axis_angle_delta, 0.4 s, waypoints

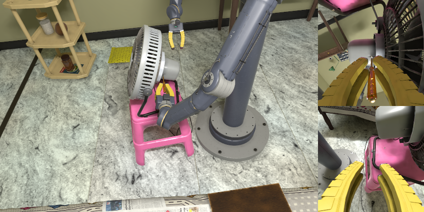R 370 -202 658, 0 77 -64, 100 0 0, 35. L 470 140 658, 3 -100 -4, 96 2 26, 10. Camera 424 1111 1589, 6 -67 -74, -100 2 -10

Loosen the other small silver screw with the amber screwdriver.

right position: 0.0 0.0 0.0; rotation: -0.50 -0.43 0.75 0.1; gripper: 3.4
left position: -1.0 -0.1 0.1; rotation: -0.02 1.00 0.02 40.6; gripper: 0.0
